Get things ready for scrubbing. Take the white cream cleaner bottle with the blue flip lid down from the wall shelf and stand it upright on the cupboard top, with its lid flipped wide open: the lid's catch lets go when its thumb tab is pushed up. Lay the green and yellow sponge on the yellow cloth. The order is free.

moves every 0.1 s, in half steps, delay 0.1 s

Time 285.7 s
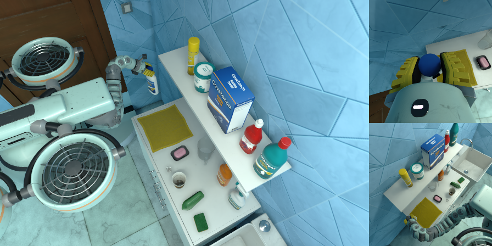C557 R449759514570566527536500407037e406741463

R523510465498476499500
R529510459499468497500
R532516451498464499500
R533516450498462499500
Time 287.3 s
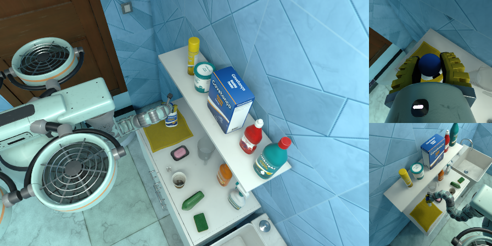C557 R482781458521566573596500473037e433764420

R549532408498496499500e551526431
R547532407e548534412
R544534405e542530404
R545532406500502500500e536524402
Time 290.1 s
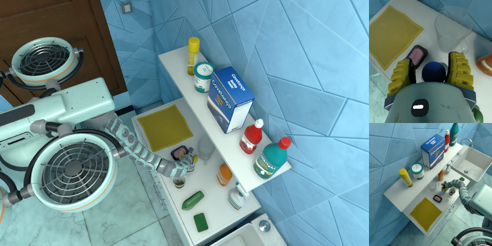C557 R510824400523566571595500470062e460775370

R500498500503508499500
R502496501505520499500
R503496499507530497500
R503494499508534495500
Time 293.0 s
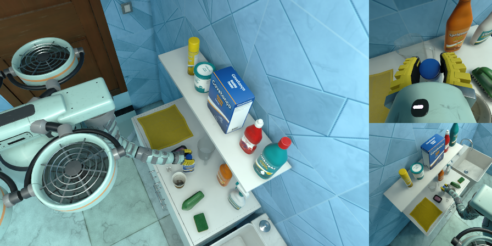C557 R512822396587544522524500403039e427788392

hold
R501498498498500499490
hold
R501500498
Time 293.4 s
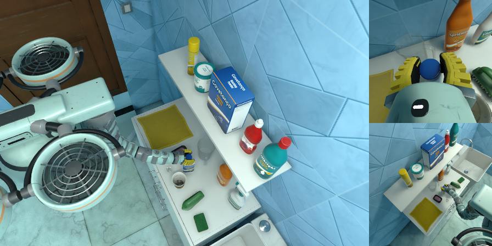C557 R512822396587544522524501403038e427788392

R501502498494500499500
R500500500487500499500
R499500502478500498500
R498498503470500496500
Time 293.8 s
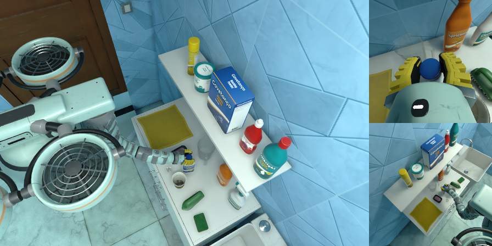C557 R513822396588544521524498403036e427788392

R497498505464500497504
R499496506463500496500
R499496506463500496500
R499496506461500495500
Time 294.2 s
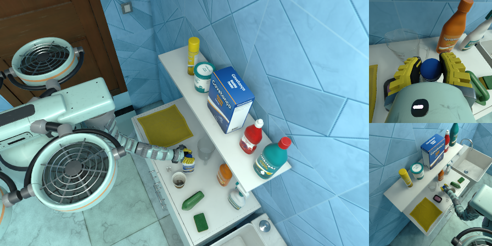C557 R512821397589545510524473407036e426787398

R498496508464500497500
R499498506478500498500
hold
hold
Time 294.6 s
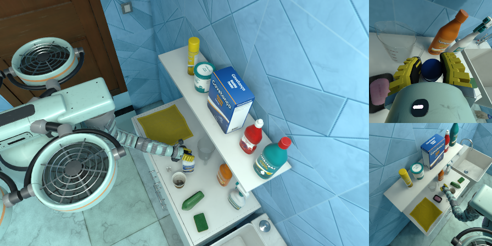C557 R512820398590544499523451416037e426785405

R498504499
R498504499500500500511
hold
R499504502
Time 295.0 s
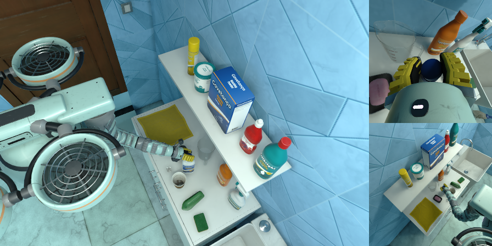C557 R512820398590544499523451416037e426785405

hold
hold
hold
R499500502502500501500
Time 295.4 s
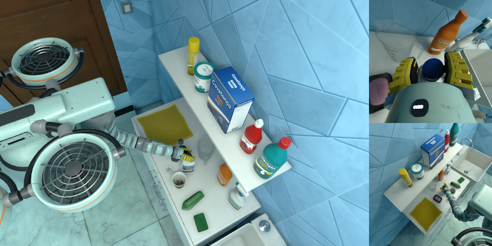C557 R512820398590544499523451416052e426785405

R499496502513500501500
R499490502527500502500
R497490501535500505500
R499490502536500503500
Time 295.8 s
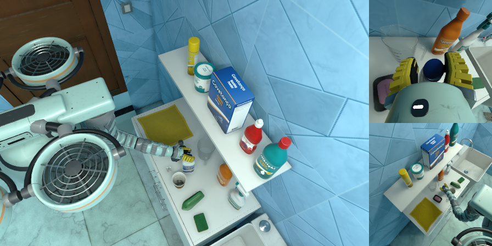C557 R512819398589545505524462410052e426785404

R499492502536500503500
R497494501535500505500e504500486
R497494501535500505500
R498492503533500504500
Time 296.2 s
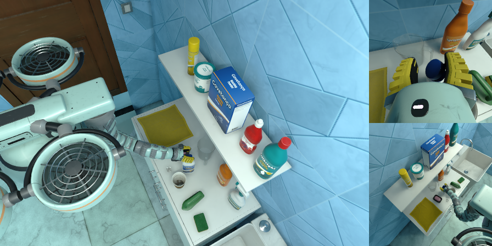C557 R511817399588545516524488404052e426785400

R498486511520500502500
R499482518
R497482524
R498484527
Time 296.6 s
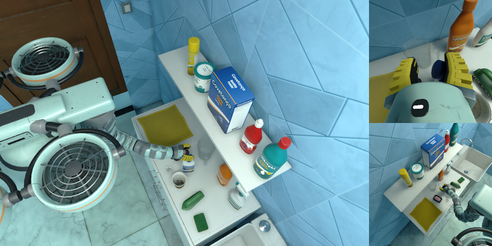C557 R511815401587544522524500403052e426784401

R496490533
R497496536
R497500536
R495504535
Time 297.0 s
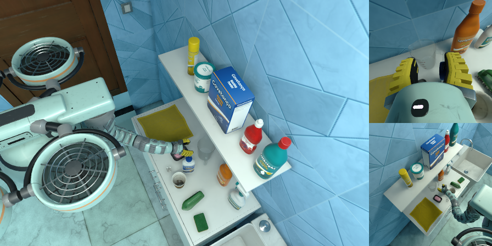C557 R510812408587544522524500403052e425782407

R495506535
R497506528
R499502518501500498500
hold
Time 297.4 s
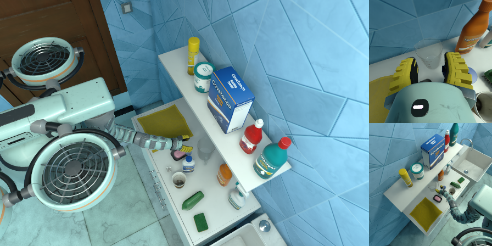C557 R509814415587544522524500403052e424781411

hold
hold
R501476498499500502526
R505454496498498503500
